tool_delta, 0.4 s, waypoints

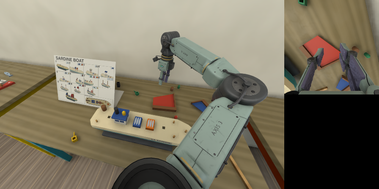R 135 398 541, -1 100 -1, 63 2 77, 40. Base. Head 12 44. Camera 1334, 0 70 72, 100 0 0

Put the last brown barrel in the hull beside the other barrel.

R461612538499500528500 B500500500
